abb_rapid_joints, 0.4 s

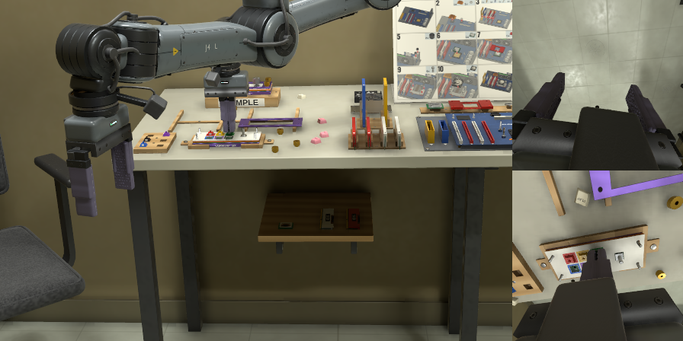R joints -14 4 -32 95 27 -81 79, 292 -94 39, -1 0 -100, -96 -27 0, 3. L joints 0 2 70 101 5 -103 -75, 166 627 169, 0 0 -100, 0 -100 0, 94. Torso joints 584. Base. Camera -470 1595 616, 36 -87 -35, -93 -37 -5
T_ROB_R: MoveAbsJ [-13.8,3.7,-32.2,95.5,27.2,-81.1,79.4], vmax, fine, tool0;
T_ROB_R: g_MoveTo 2.8;
T_ROB_L: MoveAbsJ [-0.5,2.1,69.8,100.8,5.3,-102.7,-74.9], vmax, fine, tool0;
T_ROB_L: g_MoveTo 94.0;
Set_torso [583.9];
Set_base [0.0,0.0,0.0];

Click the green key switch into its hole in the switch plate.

T_ROB_R: MoveAbsJ [-14.1,3.1,-31.3,94.3,26.7,-79.9,79.0], vmax, fine, tool0;
T_ROB_R: g_MoveTo 0.0;
Set_base [-0.1,0.0,0.0];
